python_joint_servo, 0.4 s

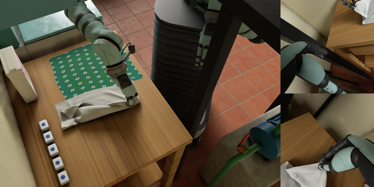R joints 40 48 -47 105 70 -63 25, 480 -138 76, 0 0 -100, 70 72 0, 0, tips 11 32 105, 19 41 105, 3 41 107. L joints 8 5 -53 143 88 153 155, 276 52 144, 0 0 -100, -100 0 0, 81, tips 13 10 103, 18 -89 104, 3 -89 105. Torso joints 259. Camera 904 21 783, -54 -16 -83, -28 96 0
right.servo_j([0.701, 0.846, -0.820, 1.824, 1.216, -1.104, 0.440])
right.gripper.move(0.000)
right.move_thumb(0.011, 0.032, 0.105)
right.move_index(0.019, 0.041, 0.105)
right.move_middle(0.003, 0.041, 0.107)
left.servo_j([0.144, 0.093, -0.921, 2.491, 1.531, 2.663, 2.697])
left.gripper.move(0.081)
left.move_thumb(0.013, 0.010, 0.103)
left.move_index(0.018, -0.089, 0.104)
left.move_middle(0.003, -0.089, 0.105)
torso.move(0.259)

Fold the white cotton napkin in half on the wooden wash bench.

right.servo_j([0.720, 0.799, -0.829, 1.765, 1.187, -1.096, 0.441])
right.move_thumb(0.014, 0.049, 0.100)
right.move_index(0.017, 0.032, 0.101)
right.move_middle(0.004, 0.034, 0.103)
left.servo_j([0.145, 0.093, -0.920, 2.491, 1.533, 2.663, 2.698])
